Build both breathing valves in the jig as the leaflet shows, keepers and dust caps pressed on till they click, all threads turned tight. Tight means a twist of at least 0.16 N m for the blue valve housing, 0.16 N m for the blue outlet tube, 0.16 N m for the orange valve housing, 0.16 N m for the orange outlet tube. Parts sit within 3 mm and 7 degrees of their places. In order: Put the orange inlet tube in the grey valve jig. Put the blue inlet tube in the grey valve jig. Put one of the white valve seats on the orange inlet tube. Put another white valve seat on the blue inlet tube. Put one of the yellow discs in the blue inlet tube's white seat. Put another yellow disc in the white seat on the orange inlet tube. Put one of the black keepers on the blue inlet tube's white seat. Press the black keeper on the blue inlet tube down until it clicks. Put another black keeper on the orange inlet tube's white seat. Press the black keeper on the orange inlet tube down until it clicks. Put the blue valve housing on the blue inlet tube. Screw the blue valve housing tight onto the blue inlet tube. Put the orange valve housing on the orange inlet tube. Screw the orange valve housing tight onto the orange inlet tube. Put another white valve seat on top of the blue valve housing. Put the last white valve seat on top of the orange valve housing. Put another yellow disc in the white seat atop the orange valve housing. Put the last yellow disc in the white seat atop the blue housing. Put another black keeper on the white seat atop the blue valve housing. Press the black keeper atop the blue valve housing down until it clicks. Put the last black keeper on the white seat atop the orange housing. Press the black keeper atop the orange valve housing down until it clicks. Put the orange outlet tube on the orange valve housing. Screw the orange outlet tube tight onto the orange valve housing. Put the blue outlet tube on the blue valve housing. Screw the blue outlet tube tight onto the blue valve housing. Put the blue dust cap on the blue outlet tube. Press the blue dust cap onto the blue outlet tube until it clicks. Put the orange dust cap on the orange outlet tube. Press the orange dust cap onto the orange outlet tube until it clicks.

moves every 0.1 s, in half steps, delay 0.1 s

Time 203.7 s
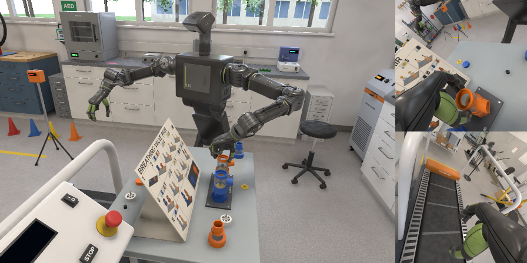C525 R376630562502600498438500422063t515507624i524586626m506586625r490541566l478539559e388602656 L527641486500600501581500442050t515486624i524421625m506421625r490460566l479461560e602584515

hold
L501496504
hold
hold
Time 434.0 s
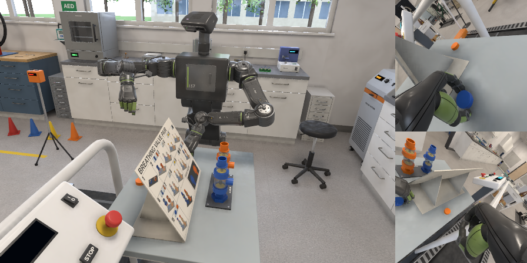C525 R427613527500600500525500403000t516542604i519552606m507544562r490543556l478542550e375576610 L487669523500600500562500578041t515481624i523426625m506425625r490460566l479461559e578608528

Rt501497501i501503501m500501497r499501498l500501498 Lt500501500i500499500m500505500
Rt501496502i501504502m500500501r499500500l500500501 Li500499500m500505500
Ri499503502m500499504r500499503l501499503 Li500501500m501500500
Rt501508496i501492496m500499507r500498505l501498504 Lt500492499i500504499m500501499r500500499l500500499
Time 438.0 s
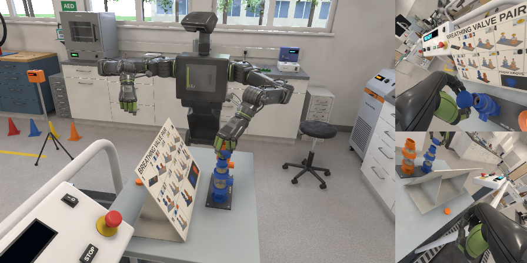C525 R427613527500600500525500403000t517541603i520552606m506544566r490542559l478541553e375576611 L525617453500600500578500563034t515479624i524429625m506430625r490457556l478458551e592580525

Rt504518487i505484487m500500497r500501497l500501498
Rt503513491i504487491m500500497l500501498 L498500507499500498500
Rt502509494i503491494m500501497r500501498l500501498 L488504520493500495500t501483496i498509498m500507498
Rt501504497i502495497m500501497r500501498l500501498 L486510527488500492500
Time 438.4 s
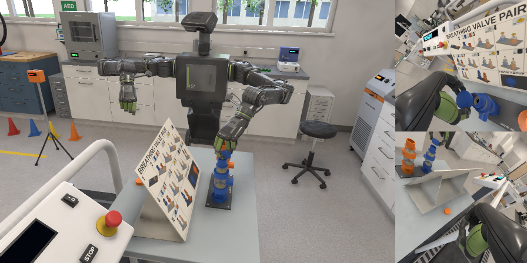C525 R427613527500600500525500403000t517542604i519552606m506544563r490542556l478542551e375576611 L524617454501600499578500563034t515479624i524429625m506430625r490457556l478458551e593580526

Rt501499499i501500499r500501498l500501498 L489512524487500490500
Rt500496501i500503501m500501499 L493510516491500492500
Rt500496501i499503502m500500502r500500501l501499501 L498508507
Rm500499505r500499503l501498503 L503506500499500498500
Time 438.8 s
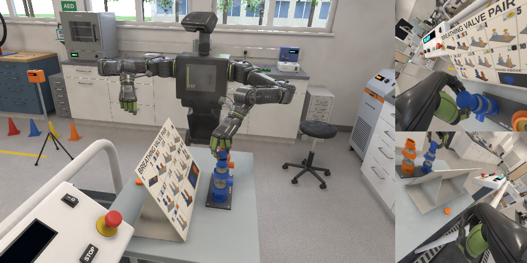C525 R427613527500600500525500403000t517540604i520554606m506546560r490543554l478543549e375576611 L522619458507599491578500563034t515478624i523429625m506430625r490457556l478458551e595581526

Rt502508495i502492495m500498506r500498505l501498504 L504502499
Rt503520487i504482486m500499504 L506500498
Rt505525482i504478481m500500501r500500501l500500501 L506498498
Rt504520486i501484488m500500497r500501497l500501498 L506498495503500503500
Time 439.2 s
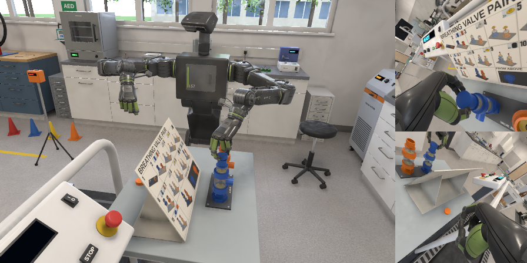C525 R427613527500600500525500403000t517541603i522551605m506544566r490541559l478541553e375576610 L523621457508599491578500563034t515478624i523429625m506430625r490457556l478458551e595581526

Rt504516489i503486490r500501497 L506500495510500510500
Rt504511493i503490493m500500497 L506504498516500513500
Rt503507495i502494495m500501497r499501498l500501498 L504506499517500515500
Rt502502498i501498498r499501498 L503508500514500511500
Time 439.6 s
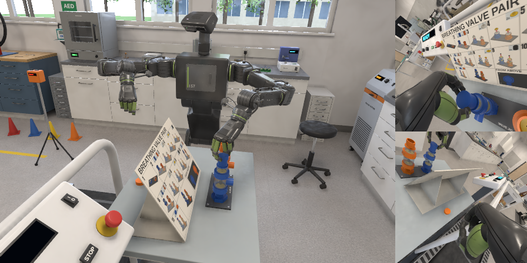C525 R427613527500600500525500403000t516542604i519551606m506544563r490543556l478542551e375576610 L523621456501600499578500563034t515478624i523429625m506430625r490457556l478458551e593583526

Rt502497501i501503501m500501497r500501498l500501498 L501510502e494504499
Rt502496502i501504502m500501500r500501500l501500500 L501510504501500502500e500498500
Rm500500503r500499502l501499502
Rt500502499i500497499m500499506r500498504l501498504
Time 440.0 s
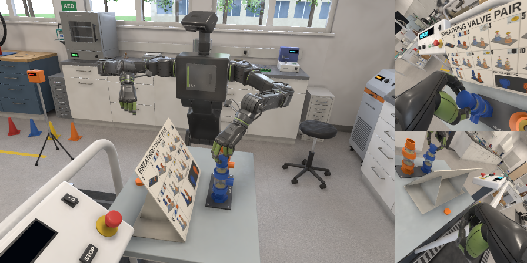C525 R427613527500600500525500403000t517539604i520554607m506545560r490544555l478542549e375576611 L523624456496600504578500563034t515478624i523429625m506430625r490457556l478458551e593583526

Rt502515491i502486491m500499505r500498504l501498504 Lt500483496
Rt504524483i504478483r500500502l500499502
Rt504522483i505481483m500500498r500501498l500501499 Lt500491498i500505499m500504499
Rt504518487i505484487l500501498 Lt501499500i500501500m500501500
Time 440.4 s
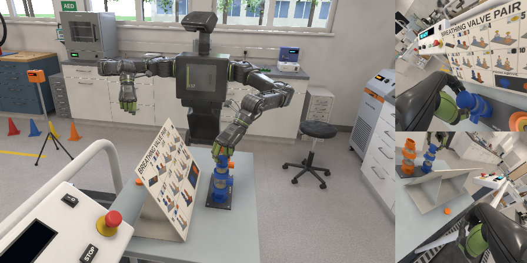C525 R427613527500600500525500403000t517542603i519552606m506544566r490542559l478540553e375576611 L523624456496600504578500563034t515478624i523429625m506430625r490457556l478458551e593583526

Rt503513491i504487491m500500497 Lt501502500i500498500m500498500
Rt502509494i503491494m500501497r500501498l500501498 Lt501503500i500496500m500496500
Rt501504497i502496497r500501498l500501498 Lt500502500m500497500
Rt501499499i501500499m500501497r500501498
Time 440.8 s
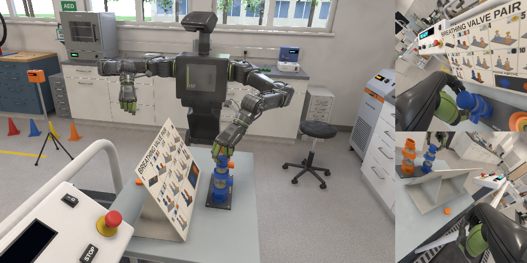C525 R427613527500600500525500403000t517542604i519552606m506545562r490543556l478542551e375576611 L523624457497600504578500563040t515482624i523426625m506427625r490457556l478458551e593583526

Rt500496501i500503501r499501498l500501499 L501494502m500498500r500502503l500500502
Ri499503502m500500502r499500501l501500501 L501484502r500502506l500501503
Rm500499505r500499503l501499503 L500478503499500498500t500496500i500501500m501502500r500502510l501503508
Rt502508495i502492495m500499506r500498505l501498504 L497476503493500495500t501485497i500507499m500508498r500500506l501502505
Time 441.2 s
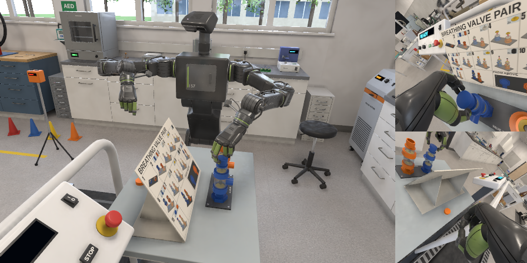C525 R427613527500600500525500403000t517538604i520554607m506545561r490543555l478542550e375576611 L523622456497600504578500563043t515482624i523425625m506425625r490459560l478459554e593582526

Rt504519487i504482486m500499504 L497480503492500494500t500494500i500503500m500503500r500500504l501501505
Rt505525482i504478481m500500501r500500501l500500501 L500488503495500497500t501482496i499510499m500508498r500500499l500499500
Rt504520486i501484488m500500497r500501497l500501498 Lt499506501i500499500m500497501r500500501l500500501
Rt504516489i503486490r500501497 Lt499507501i500498500
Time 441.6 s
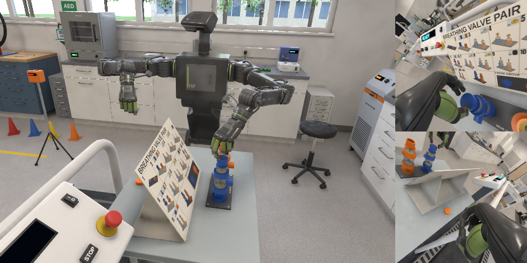C525 R427613527500600500525500403000t516542603i520551605m506544566r490542559l478541553e375576611 L522619456500600500578500563021t516468622i523432625m506432624r490460565l479461558e593580526

Rt504511492i503490492 Lt499503502i501502501m500502501
Rt503507495i502494495m500501497r500501498l500501498 Lt500498501i500503501m500504501
Rt502502498i501498498r500501498 Li500504500
Rt502497501i501503501m500501497r500501498l500501498 Lt500495500i500506500m500505500
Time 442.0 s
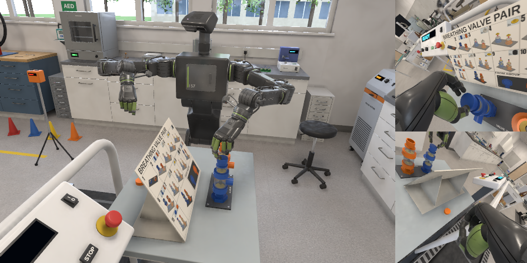C525 R427613527500600500525500403000t516542603i519551605m507545562r490543555l478542550e375576611 L523619456500600500578500563025t515472624i524433626m506433625r490460566l479461559e593580526

Rt501496502i500504502m500500501r499500500l501500500 Lm500506500
Ri500503502m500499504r500499502l501499502 Lt500496500i500505500m500506500
Rt501502499i501497499m500499506r500498504l501498504 Lt500496500i500506500m500505500
Rt503515491i503486491m500499505r500498504l501498504 Lt500496500i500506500m500506500
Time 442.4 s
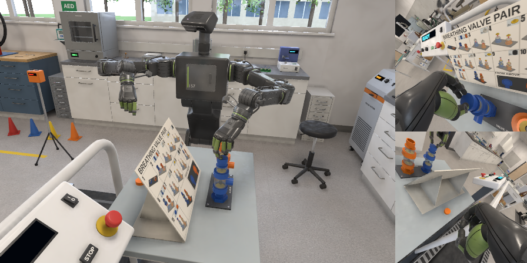C525 R427613527500600500525500403000t517538605i520555607m507545563r490543556l478542551e375576611 L523619456500600500578500563014t515468624i524439626m506439626r490460566l479461559e593580526

Rt505524483i505478482m500500502r500500502l501499502 Lt500496500i500506500m500506500
Rt504522483m500500498r500501498l500501499 Lt500496500i500506500m500506500
Rt504518487i505484487l500501498 Lt500496500i500506500m500506500
Rt503513491i504487491m500500497 Lt500496500
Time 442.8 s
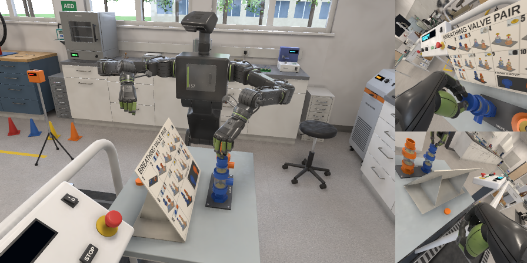C525 R427613527500600500525500403000t517542604i519552606m507544565r490542558l478541552e375576611 L523619456500600500578500563002t515463624i524446626m506446626r490460566l479461559e593580526

Rt502509494i503491494m500500497r500501498l500501498 L501500502t500496500
Rt501504497i502495497r500501498 L501504502t500495500
Rt500499499i501500499m500501497r500501498l500501498 L501508502t501489496i498506497m500505497
Rt500496501i500503501r499501498 L503512503t502477489i496512494m499512493r500500498l500500498
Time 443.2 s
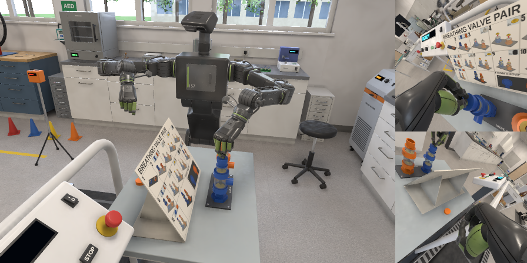C525 R427613527500600500525500403000t517542604i520552606m507544562r490543555l478542550e375576611 L522620456500600500578500563000t515459625i524449626m506449626r490460566l479461559e593581526

Rm500500502r500500501l501499501 L503516503t505464479i495519490m498518488r500500497
Rt501501500i500499500m500499505r500498504l501498503 L504520502t508455467i493525486m497523484l501500497
Rt502513492i503488492m500499506r500498505l501498504 L504526502t508456468r500500497
Rt504523483i505479483m500500503r500499502 L504534502r500500497l501499498
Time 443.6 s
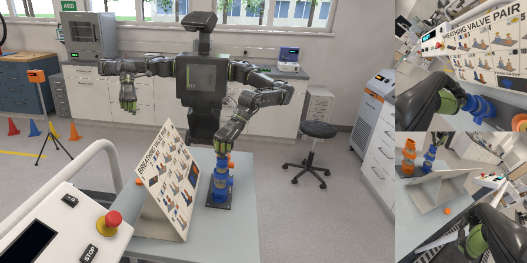C525 R427613527500600499525499403000t517540604i520553606m507544564r490542557l478541551e375576610 L522620456499600499578502563000t515454622i523452625m506453624r490460563l479461557e593582526

Rt504521484m500501499r500501499l500501499 L505536503t508459470i493522487m498520485l501499498
Rt503517488i504484488m500500497r500501497l500501498 Lr500500497l500500498
Rt503513491i504488491m500500497 Lt505471483i496512493m499513491l500500498
Rt502509494i503492494m500500497r500501498l500501498 Lt505473485i496512494m499512492r499499498
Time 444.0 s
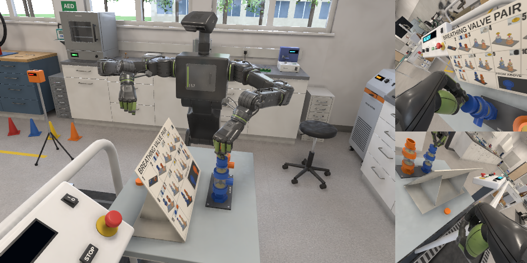C525 R426613527500600500525500403000t517542603i519552606m507545563r490543556l478541551e375576610 L522621456498600498578503563000t514453622i523455624m505453623r491460560l479460554e593582526

Rt501504497i502496497m500501497r500501498 Lt505471483i496512493m499513491l500499499
Rt500499500i501500500r500501498l500501498 L509526505t506468481i495514492m499515490
Rt500496501i501504502m500501499r499501498l500501499 L508510504t506467479i495516491r500499499
Rm500500503r500500501l501499501 L508492504t508459469i493521487m498520485r500499499l500499499
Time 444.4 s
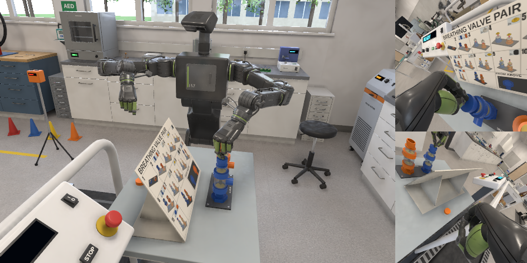C525 R427613527500600500525500403000t518541603i521552606m507545560r490544554l478543549e375576610 L522621456499600499578502563000t515453622i523453624m505453624r490459558l479459553e593582526

Rt500500499i500499499m500499505r500498504l501498504 L505478503t508459470i493521488
Rt502513492i502487491m500499505r500498505l501498504 L503470503t508460470i493521487r500499498l500499499
Rt504523484i504479483r500499503 L502480506l500500499
Rt504521485i505481485m500500499r500501499l500501499 Lt505472483i495515492m499514491r500499499
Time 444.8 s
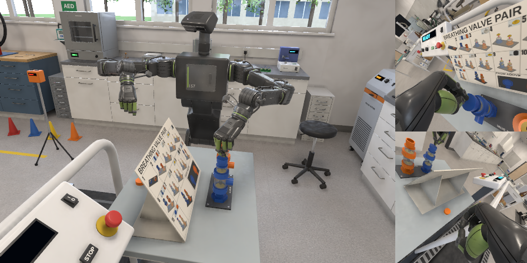C525 R427613527500600500525500403000t517541602i520552605m507545565r490542558l478541553e375576611 L523617456500600500578500563000t515452622i523453624m506453623r490458557l478458552e593580526

Rt503517488i504485488m500500497l500501498 Lt505471482i495515492r500500501l501500500
Rt503513492i504488492r500501498 Lt505472483i495515492r500499500
Rt502509494i503492494m500500497r500501498l500501498 Lt503478487i496511495m499510494r500499498l500499498
Rt501504497i502496497m500501497r499501498 Lt502483490i498509496m499507496
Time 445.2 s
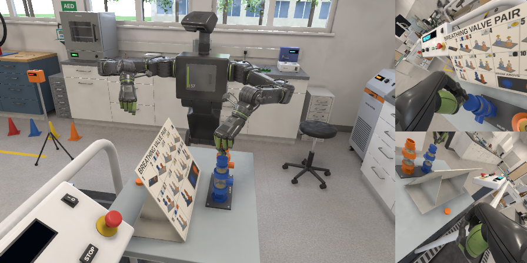C525 R427613527500600500525500403000t517542603i519552606m507545563r490543557l478542551e375576611 L523617456500600500578500563000t515452622i523452624m505453624r490457557l479458551e593580526

Rt501499500i501500500r499501498l500501498 Lt501488493i499507497m498505497r499499498
Rt500496502i500503502m500501498 Lt500490494i500506498m498504498r499499498l500499498
Rt500494504i498507507m500499501r500501499 Lt499502499i499499500m502499501l500499498
Rt501487512i498520517m499493515r500499500 Lt498508502i500497501m502496502r500499499l500499500
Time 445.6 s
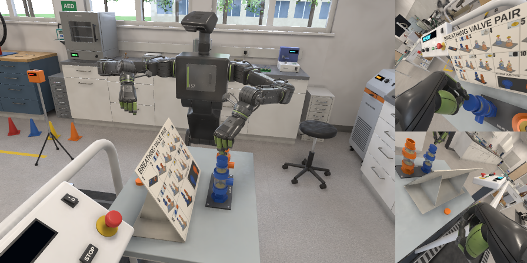C525 R427613527500600500525500403000t517539604i520554607m507546560r489544554l477543549e375576611 L523617456500600500578500563000t515450619i525452625m503454623r490456554l478457549e593580526

Rt500466520i501539519m498512550r500500503l501499502 Lm502496502r500501502l501502503
Rt498458517i503545510m499543562r500498504l501499504 Lt498507502r500501504l501502504
Rt497461506i505530501m500558547r500498507l501497509 Lt497506502i500499501m500497502r500502505l501502504
Rt498481499m501546518r500497508l501498505 Lr500501504l501501503
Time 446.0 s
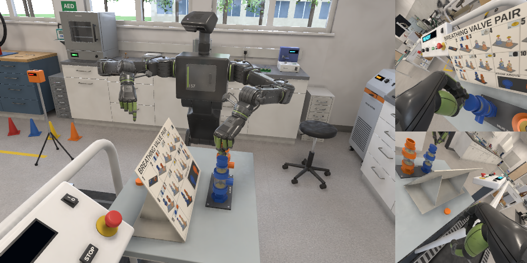C525 R427613527500600500525500403066t517501626i521598626m505566618r490543558l478542552e375576611 L523617456500600500578500563000t516452620i525450625m505453624r490457557l478459551e593580526

Rt499491497i502505498l500499503 Ll501501502
Ri501503499m501514499r500499504l500500502 Ll501501502
Li500501500
Rt500499500 Lr500501501
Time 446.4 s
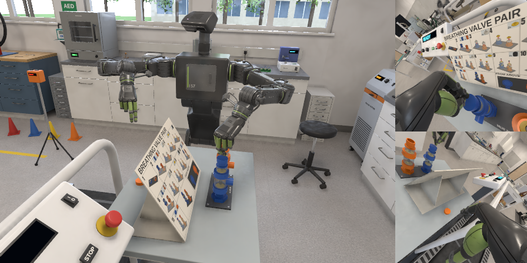C525 R427613527500600500525500403096t515488623i523605625m506602626r490540565l478540557e375576611 L523617456500600500578500563000t516453620i526448626m505453624r490458560l479460554e593580526

Rl501500501 Lt497506501
Rt500501501i500499500
R502500499t500512502i500494501m500494500l501499501 L504496505m499496502
R506504485500498500500t500512502i500487501m500488500 L517486517
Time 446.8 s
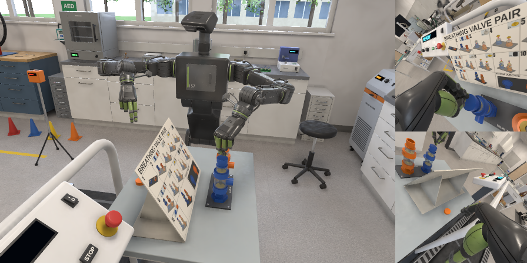C525 R427613527500600500525500403096t515488623i524605624m507606625r490540566l479540559e375576610 L523617456500600500578500563000t516454619i526449626m505453624r490459561l479460555e593580526

R509514467t500515501i500485501m500488500 L534476532i500499500
R514538447500496500500t500511500i500487500m500488500 L553480549i500499500m500498501
R518558436500494500500t500510500i500490500m500488500 L566492562t500494498i499503499m500504498e574492543
R517568432i500495500m500495500 L573498570t503475487i497511494m499514491
